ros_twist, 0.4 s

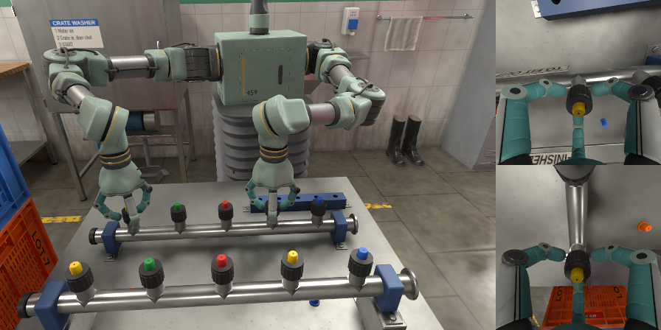R 464 -415 87, 0 0 -100, 77 -64 0, 41, tips 0 -29 132, 25 15 133, -25 14 133. L 514 -89 88, -1 0 -100, -25 97 0, 41, tips 0 29 133, 24 -14 132, -25 -14 133. Base. Camera 1083 -261 549, -86 17 -49, 21 98 -1

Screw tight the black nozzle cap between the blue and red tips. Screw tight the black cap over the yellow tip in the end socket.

right_twist: {linear: {x: -0.002, y: 0.000, z: 0.000}, angular: {x: 0.00, y: 0.00, z: -0.01}}
right_gripper: {position: 0.030}
right_thumb: {thumb_x: 0.000, thumb_y: 0.013, thumb_z: 0.003}
right_index: {index_x: -0.008, index_y: -0.006, index_z: 0.000}
right_middle: {middle_x: 0.011, middle_y: -0.006, middle_z: 0.000}
left_twist: {linear: {x: 0.000, y: 0.000, z: 0.000}, angular: {x: 0.00, y: 0.00, z: -0.01}}
left_gripper: {position: 0.031}
left_thumb: {thumb_x: 0.000, thumb_y: -0.014, thumb_z: 0.000}
left_index: {index_x: -0.009, index_y: 0.007, index_z: 0.000}
left_middle: {middle_x: 0.010, middle_y: 0.004, middle_z: 0.000}
cmd_vel: {linear: {x: 0.000, y: 0.000}, angular: {z: 0.000}}
